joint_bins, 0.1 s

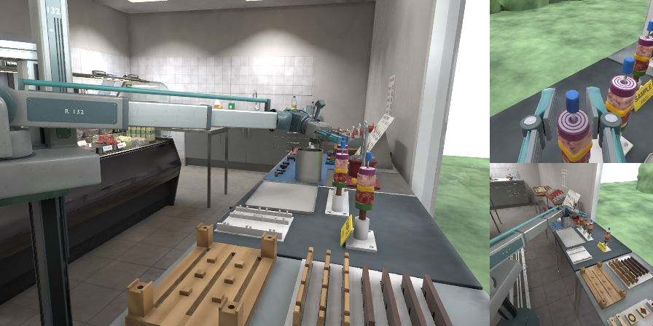R joints -73 87 235 235 -80 -82 -89, 547 848 1036, 97 -17 -18, -17 -98 0, 30. Torso joints 632. Base. Camera 1110 -117 1167, -71 67 -20, 68 73 3

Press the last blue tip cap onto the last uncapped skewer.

128 128 128 128 128 128 128 79 128 128 128 128
